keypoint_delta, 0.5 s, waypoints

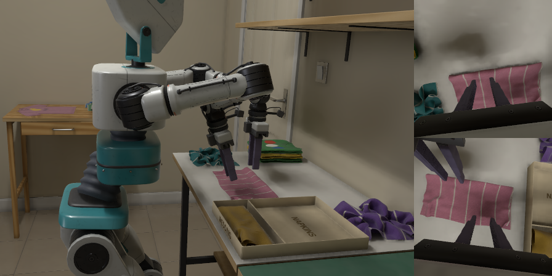R 103 451 1370, 30 95 6, 22 -1 -98, 41. L 194 450 1499, -1 100 -1, 22 0 -98, 40. Base. Camera 513, 1 23 97, 100 -5 0

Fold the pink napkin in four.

R489523554501499502501500502 L519524453502501500502501500 B500500500
